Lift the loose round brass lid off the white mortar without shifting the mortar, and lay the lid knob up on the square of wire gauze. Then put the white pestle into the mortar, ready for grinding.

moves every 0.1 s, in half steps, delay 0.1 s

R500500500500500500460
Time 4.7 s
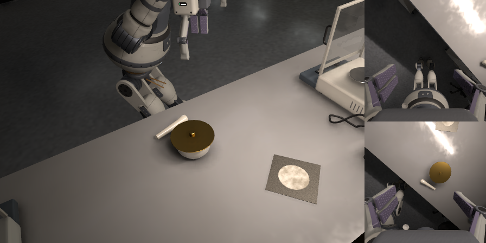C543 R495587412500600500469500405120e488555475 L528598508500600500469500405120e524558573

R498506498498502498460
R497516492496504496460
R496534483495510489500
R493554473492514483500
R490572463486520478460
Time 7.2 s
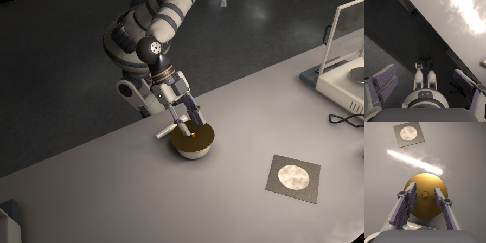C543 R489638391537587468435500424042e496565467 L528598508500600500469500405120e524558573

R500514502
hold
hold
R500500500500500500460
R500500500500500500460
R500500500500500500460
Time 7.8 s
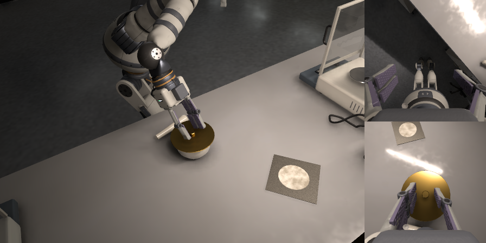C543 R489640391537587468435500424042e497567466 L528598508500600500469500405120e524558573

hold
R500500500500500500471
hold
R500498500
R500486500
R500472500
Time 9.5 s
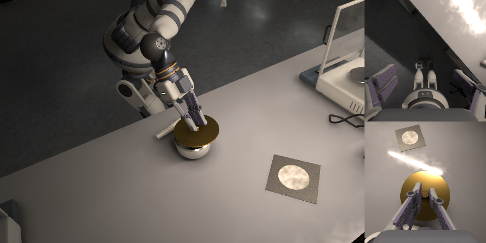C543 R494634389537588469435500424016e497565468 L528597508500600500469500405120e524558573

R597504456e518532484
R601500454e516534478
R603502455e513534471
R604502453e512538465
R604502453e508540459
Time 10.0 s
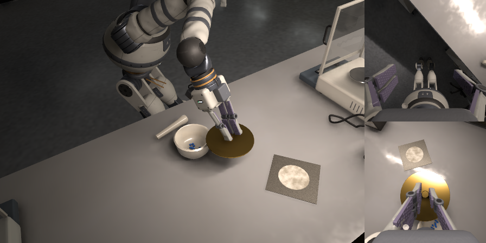C543 R517634378536588469435500424016e501574463 L528598508500600500469500405120e524558573

R602504452e503542448
R602510452e500550442
R600522452
R597530456
R578554464
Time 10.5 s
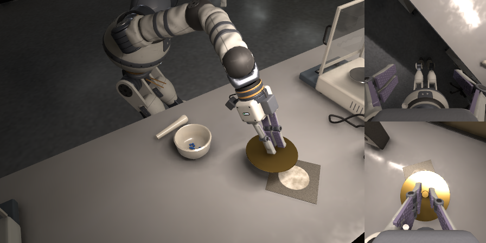C543 R542637366536588469435500424016e501586449 L528597508500600500469500405120e524558573

R561568470
R536568482
R515556492
R502536498
R498524498
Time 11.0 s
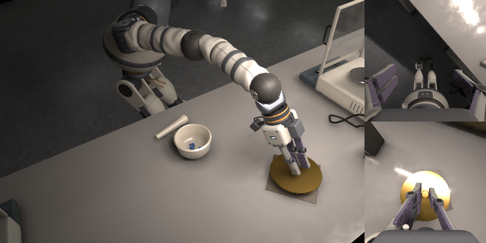C543 R555652361537588469435500424016e497601435 L528598508500600500469500405120e524558573

hold
hold
R500502500
hold
hold
R500502500500500500525
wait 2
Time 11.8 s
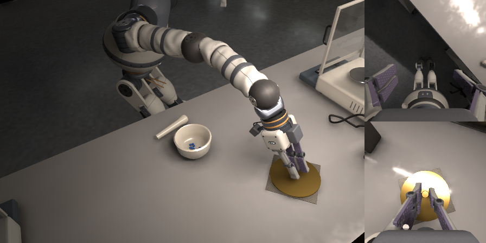C543 R555655360537587468435500424016e497602435 L528598508500600500469500405120e524558573

hold
hold
hold
R498494502
R493484505
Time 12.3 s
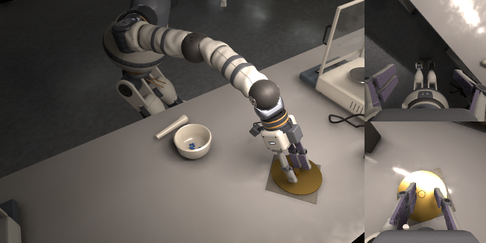C543 R555655360537587469435500424042e497602435 L528598508500600500469500405120e524558573

R484464514
R471442523e525450551
R456434532500496502500
R444442534500492504500
R438460536501484508500
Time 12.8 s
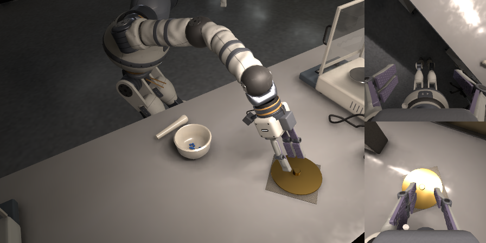C543 R550645365538587469436500423042e501593445 L528598508500600500469500405120e524558573

R434478533501472512500
R432490533503466514500e496470516
R426496534502464516500
R420496538500462516500
R415496539500462516500
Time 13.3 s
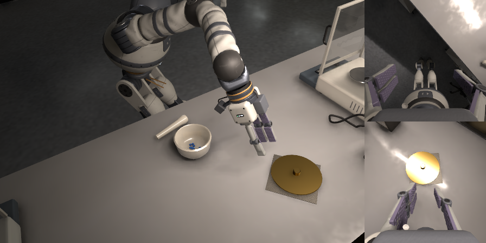C543 R533639373536590477454496411042e502582453 L528598508500600500469500405120e524558573

R415496539503462514500
R417498540502462516500e491476509
R417498540502462516500
R415498539500462516500
R418496538503464514500
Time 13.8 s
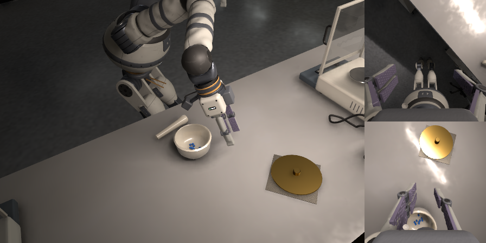C543 R513638383531594488486492401042e499573457 L528598508500600500469500405120e524558573

R418496538502464516500e489480507
R420498538502462516500e491484507
R424500536500462516500e491484507
R424502538503462514500e489482507
R417504542502464516500e489482509
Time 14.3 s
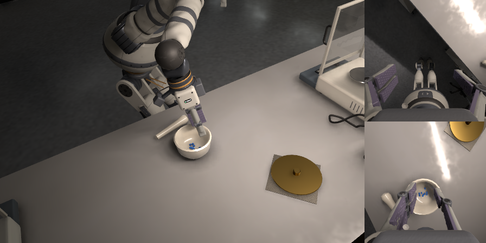C543 R493638392522597496518492402042e496567459 L528598508500600500469500405120e524558573

R413508545502462516500e489482509
R415510543500462516500e489482509
R419510540501464514500e491484509
R426510536501466514500e491488507
R440508532501472512500e493490507
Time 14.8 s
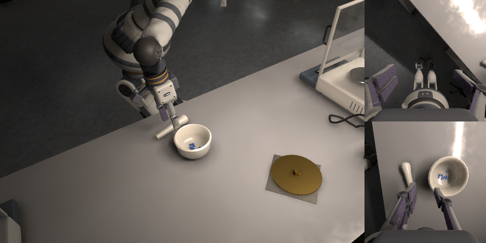C543 R473640403511599502548496413042e493563461 L528598508500600500469500405120e524558573

R457504522501480510500e496494504
R477502512501488506500
R490502503
hold
hold
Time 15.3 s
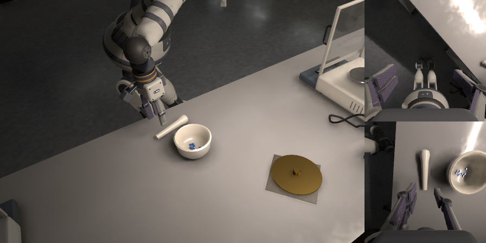C543 R463641408505600503561500421042e491561462 L528598508500600500469500405120e524558573

hold
R500508500
R498522500
R498544502
R496560502500500502500e510522477
R496564502e511526473
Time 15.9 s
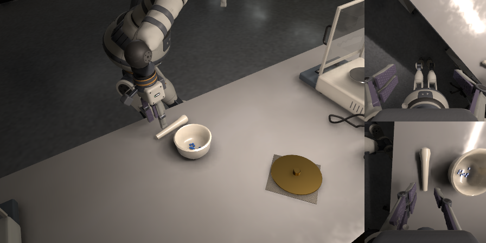C543 R463645408505600503561500421042e491562460 L528598508500600500469500405120e524558573

R498558500e509522475
R500542500e502514480
R500526500e501508488
R500512500e501506494
hold
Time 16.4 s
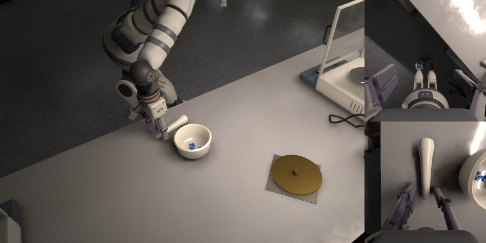C543 R463658408504600504562501421042e493567454 L528598508500600500469500405120e524558573

hold
R500498500500500500460
R500500500500500500460
R500500500500500500460
hold
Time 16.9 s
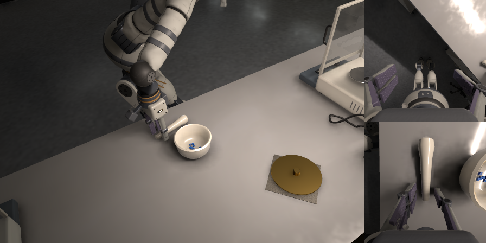C543 R463658408504600503561500421037e493567454 L528598508500600500469500405120e524558573

R500500500500500500471
hold
R500498500
R500492500
R500482500
R500464500
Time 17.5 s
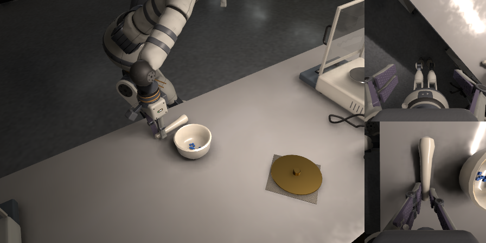C543 R463657408504600503561500421017e493567454 L528598508500600500469500405120e524558573

R500450500
R500440500e493482523
R500442500e495484524
R500456500e496488516
R500472500e497492510
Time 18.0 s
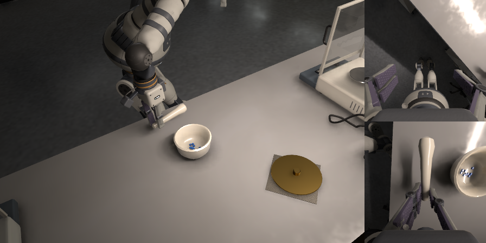C543 R463645408504600503561500421017e492562460 L528598508500600500469500405120e524558573

R500486500
hold
hold
hold
R503496494498500502500
R508490485495500506500
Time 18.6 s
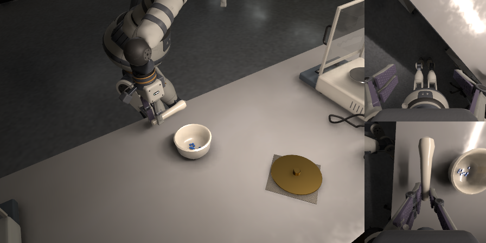C543 R463642408504600503561500421017e491561461 L528598508500600500469500405120e524558573

R516478467489498513500
R521468454484498520500
R526464444479498526500
R528466443477498528500e536544518
R530470441477498528500
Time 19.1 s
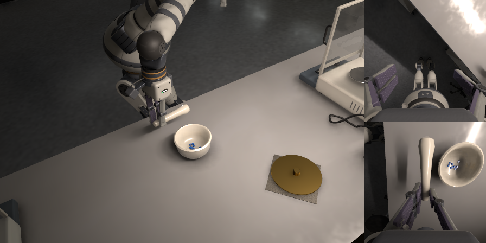C543 R466636399490599493562501422017e496566465 L528598508500600500469500405120e524558573

R532472441477498528500
R534478443477498528500
R534484449475498530500
R530510463475498528500
R526536479477498526500e534578524 Le500502500
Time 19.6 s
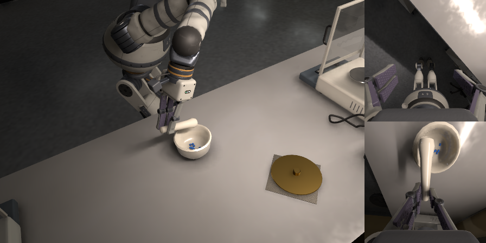C543 R474630385466590474563502422017e504578467 L528598508500600500469500405120e524558573

R519550494484498520500
R512546503488498515500
R506534505493500507500
R502522504
R500510500
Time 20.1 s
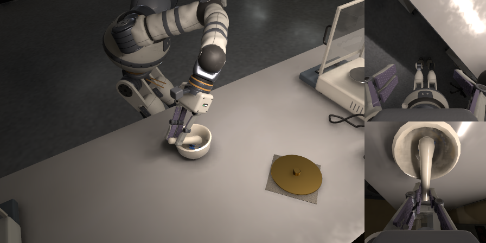C543 R479640383452579462563501423017e510593472 L528597508500600500469500405120e524558573

hold
R500504500
hold
hold
R500500500
hold
R500500500500500500500
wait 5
R500500500500500500524
hold
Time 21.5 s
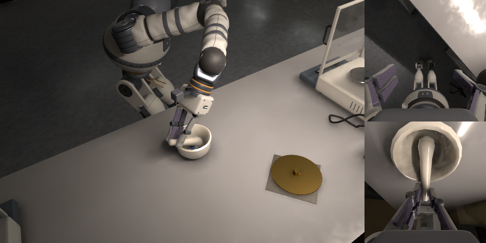C543 R479641383452579462563501423017e510593472 L528598508500600500469500405120e524558573

hold
hold
hold
hold
R502498500
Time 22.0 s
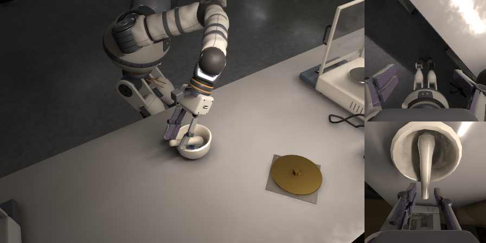C543 R479641383452579462563501423041e510593472 L528598508500600500469500405120e524558573

R506490505
R509484509
Re491464507
R502496502e482436498
Re473422491 Le498498500
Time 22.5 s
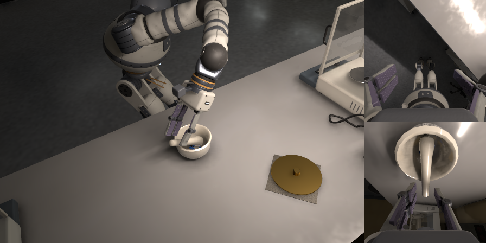C543 R480639384452579462563501423041e509590473 L528598508500600500469500405120e524558573

Re469426489
Re466432482
R500498500500500500500e460430480
R502494502500500500540e460438480
R515468510500500500540e464446496
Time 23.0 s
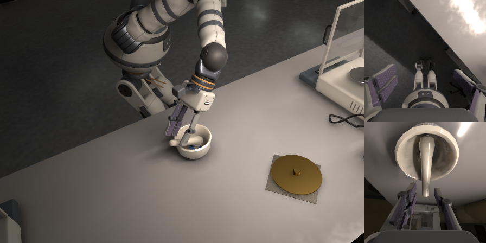C543 R480639384452579462563501423041e502572470 L528597508500600500469500405120e524558573

R526438521500500500540
R531418525500500500540
R526418523500500500540
R519436514500500500540
R511456509500500500538
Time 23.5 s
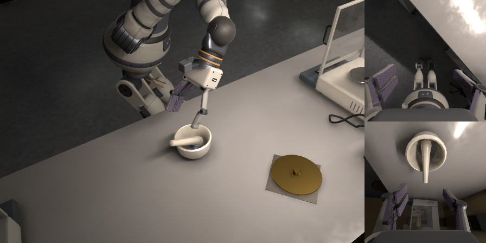C543 R486623389452579461564501423082e495562473 L528598508500600500469500405120e524558573

R506480505
hold
hold
R500502500
hold
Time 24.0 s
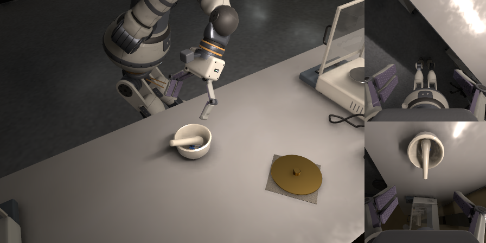C543 R487619389452579461564501423119e494561475 L528598508500600500469500405120e524558573

hold
hold
hold
hold
hold
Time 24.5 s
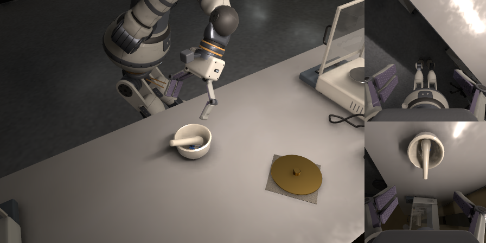C543 R487619389452579462564501423119e494561475 L528598508500600500469500405120e524558573

done
